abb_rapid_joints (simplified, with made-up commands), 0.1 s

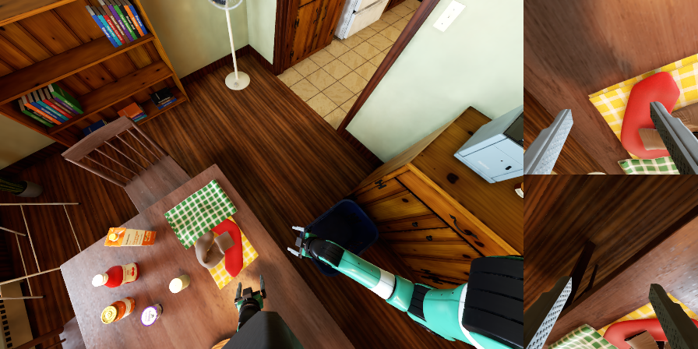R joints -17 -32 106 0 -52 -17, 162 -150 893, 35 11 -93, -54 83 -11, 80. L joints -33 -28 102 0 -53 10, 156 96 883, 29 -19 -94, 40 92 -6, 80. Torso joints 576. Base. Camera 242 -37 1706, 27 -24 -93, -66 -75 0
T_ROB_R: MoveAbsJ [-17.1,-32.4,106.1,-0.1,-52.4,-17.0], v10, fine, tool0;
T_ROB_R: g_MoveTo 80.0;
T_ROB_L: MoveAbsJ [-33.2,-28.2,102.0,0.0,-53.3,10.4], v10, fine, tool0;
T_ROB_L: g_MoveTo 80.0;
Set_torso [575.6];
Set_base [0.0,0.0,0.0];

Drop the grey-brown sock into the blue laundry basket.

T_ROB_R: MoveAbsJ [-17.2,-32.2,106.1,-0.2,-52.5,-16.9], v300, fine, tool0;
T_ROB_L: MoveAbsJ [-32.9,-28.1,102.0,0.2,-53.4,9.9], v300, fine, tool0;
Set_base [44.8,9.7,4.2];
